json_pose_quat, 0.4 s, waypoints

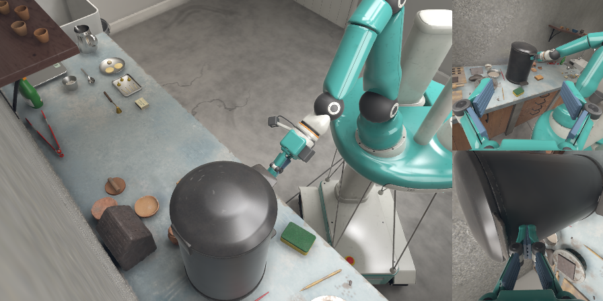R 329 -548 322, 52 -63 -57, -37 44 -82, 0. L 357 102 547, 10 -99 -7, -96 -12 24, 96. Camera 837 -646 1094, -61 -1 -79, 0 100 -1
{"right": {"position": [0.329, -0.548, 0.322], "rotation": [0.157, -0.300, 0.835, -0.434], "gripper": 0.000}, "left": {"position": [0.357, 0.102, 0.547], "rotation": [0.514, 0.598, -0.421, 0.448], "gripper": 0.096}}

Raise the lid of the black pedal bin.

{"right": {"position": [0.329, -0.550, 0.348], "rotation": [0.156, -0.300, 0.832, -0.439]}}
